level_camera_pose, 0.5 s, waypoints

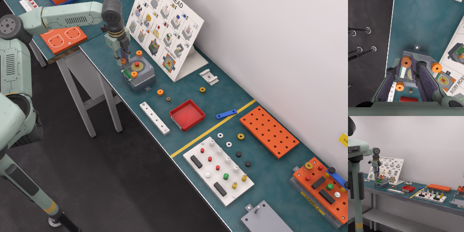R -239 1022 967, 0 100 0, 66 0 76, 24. Base. Camera 1144, -2 83 56, 100 3 0
R440756492500600500566500576024 B500500500

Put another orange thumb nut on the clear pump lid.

R440756492500600500597500477018
